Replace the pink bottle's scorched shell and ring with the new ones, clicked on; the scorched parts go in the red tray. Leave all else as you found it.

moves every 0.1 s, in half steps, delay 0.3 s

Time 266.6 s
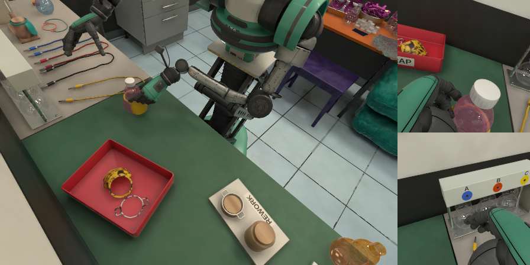C553 R412622422509577436401500485096t515488623i521606624m504607625r488607622l472605602e454583539 L452657411425563521527500596035t515488625i516420626m506456574r490460565l479460559e575645398

L502524499
L500528500t497500500
L499532498
L499536498t495500500
L499540498t494500500e503500496
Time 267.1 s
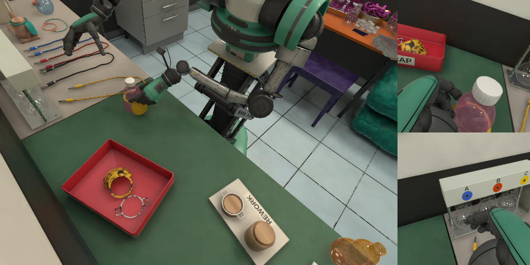C553 R413622422509576436401500485096t515488623i521606624m504607625r488607622l472605602e454583539 L453658411424561521527501596035t518487625i517419626m506456575r490460566l478460560e576645398

L499544498t492500499i494501499
L499548498502500492500t491501499
L499552498t489501499i493502499
L495502498502500499500t488501500
R494504497 Lt487502500i492504500
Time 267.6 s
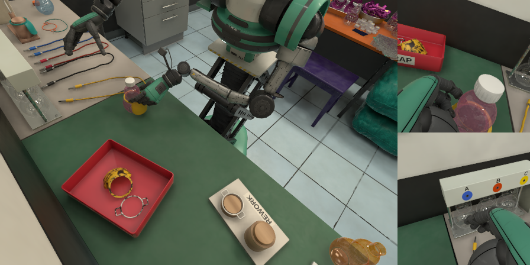C553 R413622422509576436401500485096t515488623i521606624m504607625r488607622l472605602e454583539 L453659411423560520527502596034t520486624i519418625m506456575r490460566l478460560e577645398

Lt488502499
hold
L502514499
Lt494499500
L501514497t495500500i498502500
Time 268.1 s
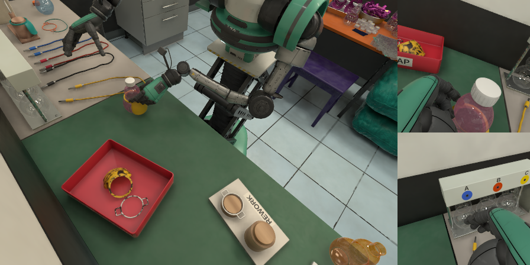C553 R412623421509577436401500485096t515488623i521606624m504607625r488607622l472605602e454583539 L452658411422559521528503596035t514488624i513420625m506456575r490460566l478460560e577646398

L501510497
L501508497t496499500i499502500
L502506499i499501500
L502504499
Lt497499500
